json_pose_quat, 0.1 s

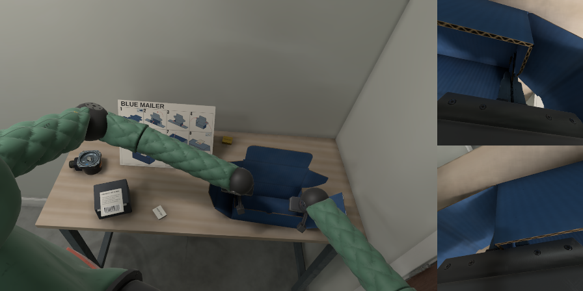R 737 -412 879, 36 8 -93, -22 98 0, 15. L 701 -163 910, 40 10 -91, -23 97 0, 2. Base. Camera 65 -262 1882, 64 19 -75, 35 -93 7
{"right": {"position": [0.737, -0.412, 0.879], "rotation": [0.188, -0.108, 0.976, 0.019], "gripper": 0.015}, "left": {"position": [0.701, -0.163, 0.910], "rotation": [0.211, -0.111, 0.971, 0.025], "gripper": 0.002}, "base": [0.000, 0.000, 0.000]}

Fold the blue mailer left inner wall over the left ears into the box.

{"right": {"position": [0.736, -0.411, 0.871], "rotation": [0.199, -0.107, 0.974, 0.024], "gripper": 0.012}, "left": {"position": [0.702, -0.162, 0.910], "rotation": [0.212, -0.110, 0.971, 0.025], "gripper": 0.000}}
